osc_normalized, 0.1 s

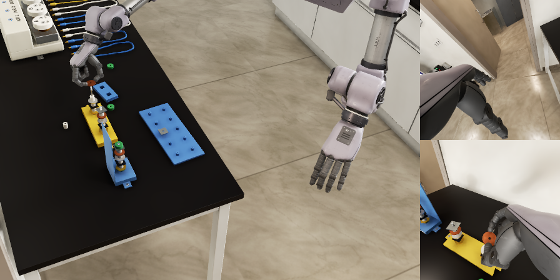R 454 -559 150, 12 42 -90, 91 -41 -7, 14, tips 16 25 108, 23 65 110, 5 44 68, -12 41 60, -27 39 55. L 494 296 315, 0 0 -100, -100 0 0, 96, tips 15 12 123, 26 -105 124, 5 -106 125, -16 -106 122, -40 -102 103. Base. Camera 1436 496 1285, -62 -36 -70, -55 83 5

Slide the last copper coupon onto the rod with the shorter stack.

[-0.002, -0.001, -0.013, 0.000, 0.000, 0.000, 1.00, 0.000, 0.000, 0.000, 0.000, 0.000, 0.000, 0.000, 0.000, 0.000, 0.000, 0.000, 0.000, 0.000, 0.000, 0.000, 0.000, 0.000, 0.000, 0.000, 0.000, 0.000, -1.00, 0.000, 0.000, 0.000, 0.000, 0.000, 0.000, 0.000, 0.000, 0.000, 0.000, 0.000, 0.000, 0.000, 0.000, 0.000, 0.000, 0.000, 0.000]
